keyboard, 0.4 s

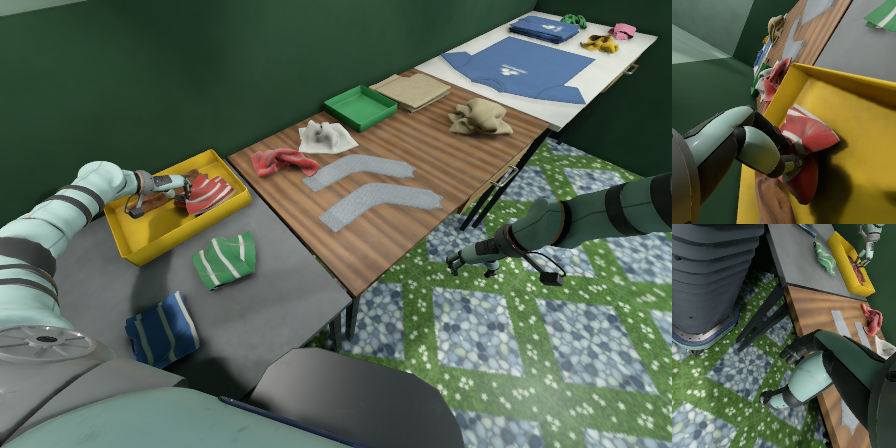R 297 528 236, 23 97 -6, -94 24 25, 53, tips 13 7 104, 18 72 106, 3 72 105. L -463 547 506, -2 96 27, -78 16 -61, 0, tips 14 -21 104, 17 -34 102, 4 -34 103. Base. Head 14 49. Camera 1382, -2 81 58, 100 2 0

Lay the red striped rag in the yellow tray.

L> f12 s11 k2 l2
